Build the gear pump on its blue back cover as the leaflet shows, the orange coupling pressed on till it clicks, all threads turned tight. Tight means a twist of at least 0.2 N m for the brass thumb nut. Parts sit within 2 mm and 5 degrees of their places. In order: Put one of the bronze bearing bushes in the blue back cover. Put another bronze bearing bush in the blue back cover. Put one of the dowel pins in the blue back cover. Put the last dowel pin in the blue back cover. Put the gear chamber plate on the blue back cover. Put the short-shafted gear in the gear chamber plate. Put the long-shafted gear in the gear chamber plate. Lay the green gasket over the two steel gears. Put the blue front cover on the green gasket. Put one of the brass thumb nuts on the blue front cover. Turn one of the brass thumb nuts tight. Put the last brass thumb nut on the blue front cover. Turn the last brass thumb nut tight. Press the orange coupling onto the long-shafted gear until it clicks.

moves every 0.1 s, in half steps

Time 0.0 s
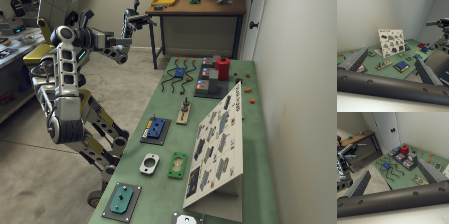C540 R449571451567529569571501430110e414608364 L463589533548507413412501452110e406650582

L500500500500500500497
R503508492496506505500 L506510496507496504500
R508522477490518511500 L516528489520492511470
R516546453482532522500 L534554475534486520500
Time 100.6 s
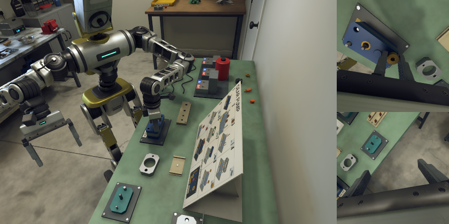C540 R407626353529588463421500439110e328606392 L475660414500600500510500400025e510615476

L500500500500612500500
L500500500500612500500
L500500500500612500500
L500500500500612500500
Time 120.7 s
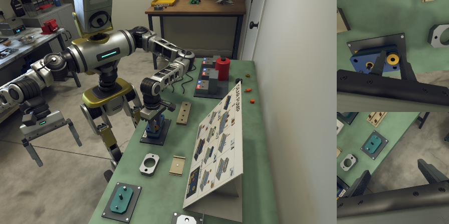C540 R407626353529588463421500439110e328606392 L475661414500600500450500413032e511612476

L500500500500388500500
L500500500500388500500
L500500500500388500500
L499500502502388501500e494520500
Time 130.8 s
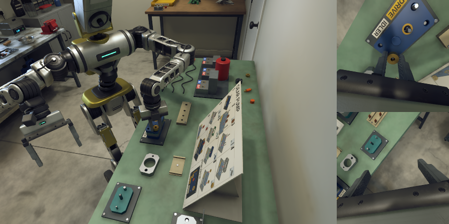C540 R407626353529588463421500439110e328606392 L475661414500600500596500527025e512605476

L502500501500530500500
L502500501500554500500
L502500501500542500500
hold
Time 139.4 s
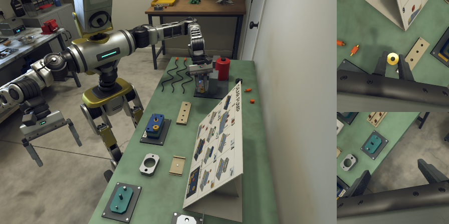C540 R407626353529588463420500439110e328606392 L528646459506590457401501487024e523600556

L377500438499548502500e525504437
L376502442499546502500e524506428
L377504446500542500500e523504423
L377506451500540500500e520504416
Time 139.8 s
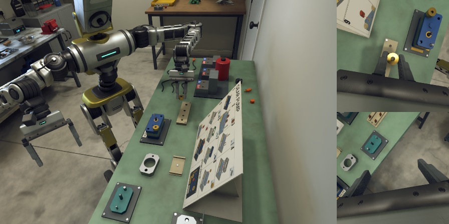C540 R407626353529588463420500439110e328606392 L502647447492590457402501520024e528600541

L375508452500538500500e515504404
L379512458499532502500
L385514466499528502500
L409522476499520502500
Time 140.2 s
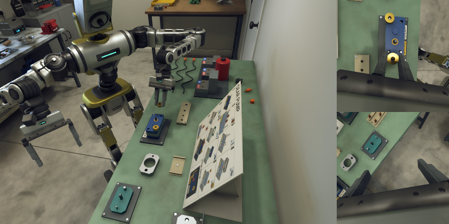C540 R407626353529588463420500439110e328606392 L476649439482590460409500542024e530602521

L444530485498512499500
L473526493498506499500
hold
hold
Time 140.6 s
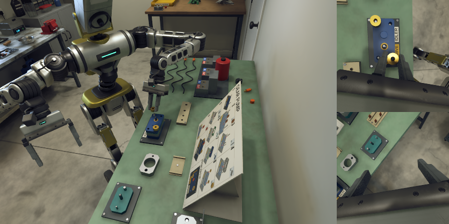C540 R407625353529588463421500439110e328606392 L471654437480590460411501545024e529605514

L502500501
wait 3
L500504500
L502508501
L502510501
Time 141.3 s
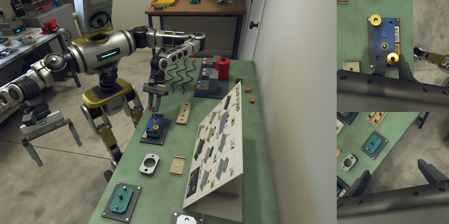C540 R407626353529588463421500439110e328606392 L471654437480590460411501545024e529606514

L500510500
L500510500
L500510500
L500510500
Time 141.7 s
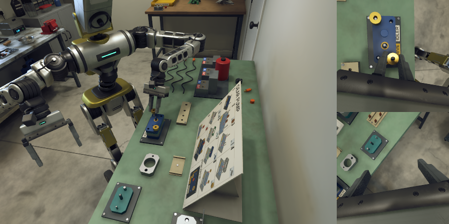C540 R407626353529588463421500439110e328606392 L471656437480590460411501545024e529607514

L500510500
L500510500
L500510500
hold
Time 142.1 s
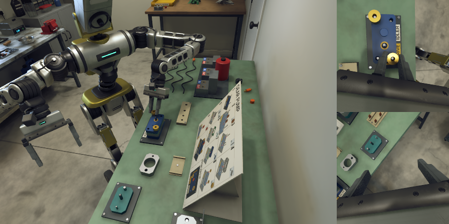C540 R407626353529588463420500439110e328606392 L471659437480590460411500545025e529608514

hold
L502502501500500500510
L502502501500500500508
L500500500503500499500
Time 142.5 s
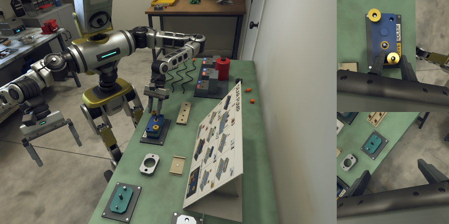C540 R407626353529588463421500439110e328606392 L471659437480590460411500545032e529608514

L499500502513500494500
L501502503523500489500
L501502503526500485500
L501502503528500486500
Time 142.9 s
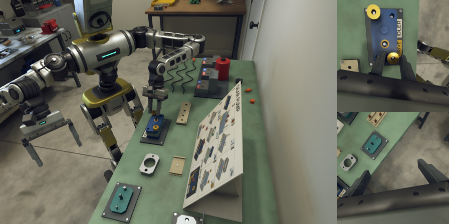C540 R407626353529588463420500439110e328606392 L472659438485594470411500545032e527606506

L501502503528500486500
L499500502528500486500
L499500502528500486500
L501502503525500487500e478482451
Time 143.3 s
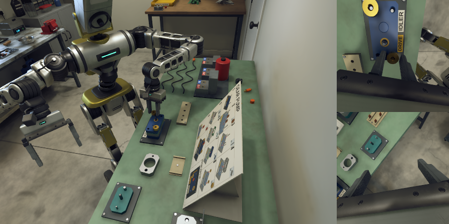C540 R407626353529588463420500439110e328606392 L472660438495599490411500545032e524602494

L501502503515500492500
hold
hold
L501500498500500500500
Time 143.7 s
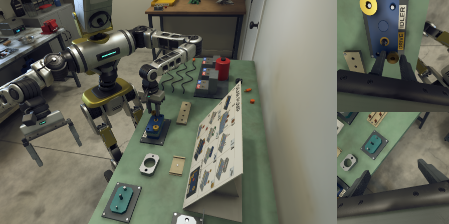C540 R407625353529588463421500439110e328606392 L472660439500600500411500545032e522600491

L501500498
L500500500
L500500500500494500500
L500500500500460500500
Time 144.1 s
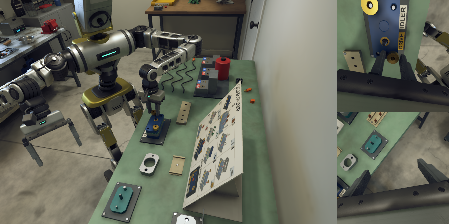C540 R407625353529588463421500439110e328606392 L472660438500600500409500541032e522600491

L500500500500424500500
L500500500500406500500
L500500500500402500500
L500500500500402500500
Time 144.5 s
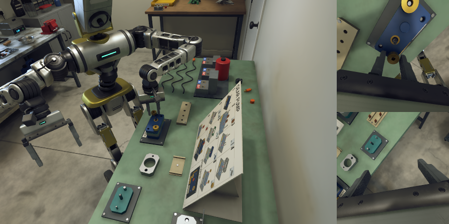C540 R407626353529588463421500439110e328606392 L472660439500600500401500484032e522602491

L500500500500402500500e500500500
L500500500500402500500
L500500500500402500500
L500500500500402500500
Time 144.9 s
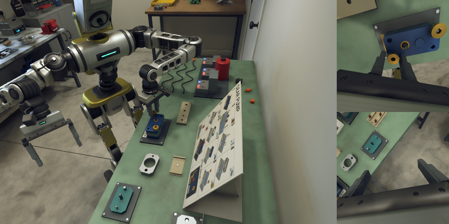C540 R407626353529588463421500439110e328606392 L472660438500600500443500418032e522602491

L500500500502402501500e499498497
L500500500502402501500
L500500500500402500500
L500500500500402500500
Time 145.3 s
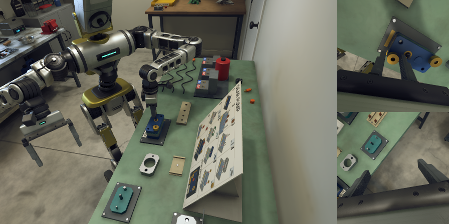C540 R407626353529588463420500439110e328606392 L472660438500600500503500400032e522602491

L499500502500408500500
L500500500500442500500
L500500500500478500500
hold
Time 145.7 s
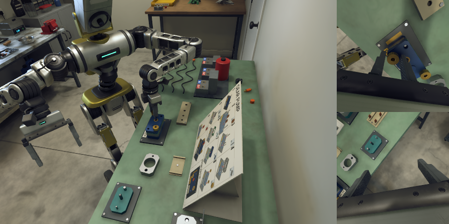C540 R407625353529588463421500439110e328606392 L472660439500600500545500411032e522603491

L500500500500500500487
hold
hold
hold
L500500500500508500492
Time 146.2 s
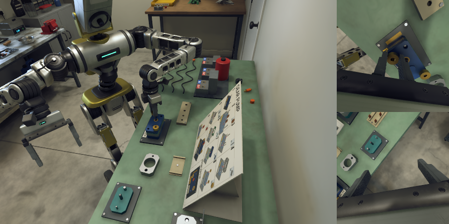C540 R407626353529588463421500439110e328606392 L472660438500600500545500411025e522603491

L500500500500546500500
L500500500500588500500
L499500502500608500500
L499500502500612500500
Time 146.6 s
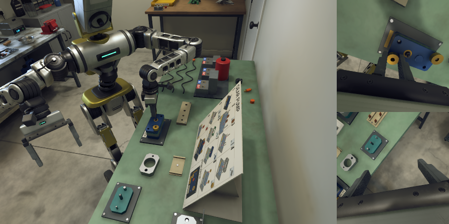C540 R407626353529588463421500439110e328606392 L472660438500600500484500401025e522603491

L499500502500612500500e499488497
L499500502500612500500
L499500502500612500500
L499500502500614500500
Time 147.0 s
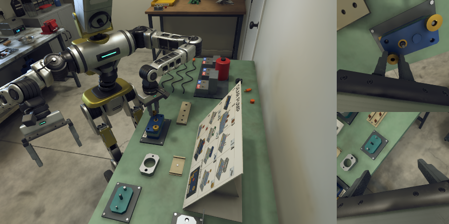C540 R407626353529588463420500439110e328606392 L472660438500600500417500444024e522601490

L499500502500614500500
L499500502500612500500
L501500503500612500500
L501500503500614500500
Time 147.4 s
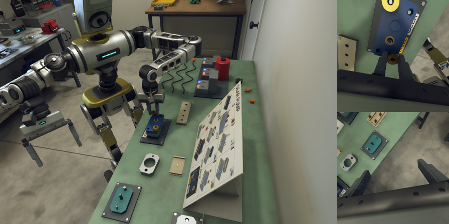C540 R407626353529588463420500439110e328606392 L472660438500600500403500522025e522601490

L501500503500614500500e500492500
L501500503500612500500
L501500503500612500500
L501500503500612500500
